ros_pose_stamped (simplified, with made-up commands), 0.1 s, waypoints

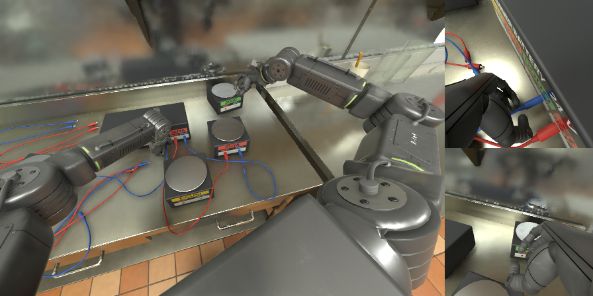R 560 -357 211, 21 50 -84, 94 -34 3, 10, tips 15 24 90, 15 56 91, 6 37 63, -8 34 55, -18 33 50. L 606 -56 27, 23 -51 -83, -20 -86 47, 9, tips 15 -24 91, 15 -55 92, 5 -36 62, -9 -34 55, -18 -33 50. Base. Head -30 51. Camera 120 -41 552, 54 -32 -78, -51 -86 0
right_pose: {position: {x: 0.5602, y: -0.3570, z: 0.2111}, orientation: {x: -0.783, y: -0.554, z: -0.239, w: 0.152}}
right_gripper: {position: 0.0100}
right_thumb: {thumb_x: 0.0148, thumb_y: 0.0236, thumb_z: 0.0901}
right_index: {index_x: 0.0149, index_y: 0.0557, index_z: 0.0913}
right_middle: {middle_x: 0.0056, middle_y: 0.0367, middle_z: 0.0626}
right_ring: {ring_x: -0.0080, ring_y: 0.0336, ring_z: 0.0553}
right_little: {little_x: -0.0177, little_y: 0.0327, little_z: 0.0499}
left_pose: {position: {x: 0.6062, y: -0.0564, z: 0.0266}, orientation: {x: 0.954, y: -0.069, z: 0.139, w: 0.257}}
left_gripper: {position: 0.0092}
left_thumb: {thumb_x: 0.0147, thumb_y: -0.0238, thumb_z: 0.0906}
left_index: {index_x: 0.0149, index_y: -0.0549, index_z: 0.0915}
left_middle: {middle_x: 0.0048, middle_y: -0.0365, middle_z: 0.0624}
left_ring: {ring_x: -0.0086, ring_y: -0.0341, ring_z: 0.0552}
left_little: {little_x: -0.0179, little_y: -0.0331, little_z: 0.0504}
base: {forward: 0.0000, left: 0.0000, turn_left: 0.000}
head: {pan: -0.530, tilt: 0.894}

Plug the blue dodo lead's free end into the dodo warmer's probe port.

right_pose: {position: {x: 0.5603, y: -0.3563, z: 0.2113}, orientation: {x: -0.786, y: -0.550, z: -0.237, w: 0.153}}
right_gripper: {position: 0.0103}
right_index: {index_x: 0.0146, index_y: 0.0564, index_z: 0.0913}
right_middle: {middle_x: 0.0056, middle_y: 0.0367, middle_z: 0.0627}
right_ring: {ring_x: -0.0081, ring_y: 0.0339, ring_z: 0.0547}
right_little: {little_x: -0.0177, little_y: 0.0329, little_z: 0.0505}
left_pose: {position: {x: 0.5937, y: -0.0478, z: 0.0630}, orientation: {x: 0.953, y: -0.072, z: 0.139, w: 0.258}}
left_gripper: {position: 0.0094}
left_thumb: {thumb_x: 0.0146, thumb_y: -0.0237, thumb_z: 0.0913}
left_index: {index_x: 0.0149, index_y: -0.0546, index_z: 0.0915}
left_middle: {middle_x: 0.0047, middle_y: -0.0364, middle_z: 0.0620}
left_ring: {ring_x: -0.0086, ring_y: -0.0341, ring_z: 0.0551}
left_little: {little_x: -0.0177, little_y: -0.0331, little_z: 0.0505}
base: {forward: 0.0001, left: -0.0003, turn_left: 0.000}
